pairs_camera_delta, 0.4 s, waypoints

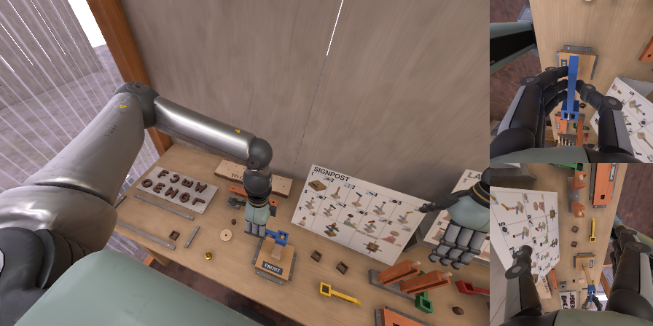R 498 181 485, -2 73 69, -33 64 -69, 126, tips 0 -75 145, 23 74 147, 0 74 147, -23 74 147. L 49 222 624, 7 78 62, 38 -60 70, 6, tips 0 13 144, 23 -11 146, 0 -10 147, -23 -10 146. Base. Camera 834, 0 -69 -73

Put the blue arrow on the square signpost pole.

R: position x=+0 y=+0 z=+0 index index_x=+0 index_y=+0 index_z=+0 middle middle_x=+0 middle_y=+0 middle_z=+0 | L: position x=-1 y=+55 z=+60 rotation rx=+0.3 ry=-0.1 rz=+0.2 grip=-6 thumb thumb_x=+0 thumb_y=-22 thumb_z=-11 index index_x=+0 index_y=+11 index_z=-5 middle middle_x=+0 middle_y=+12 middle_z=-5 ring ring_x=+0 ring_y=+11 ring_z=-5 | base forward=+0 left=+0 turn_left=+0.0
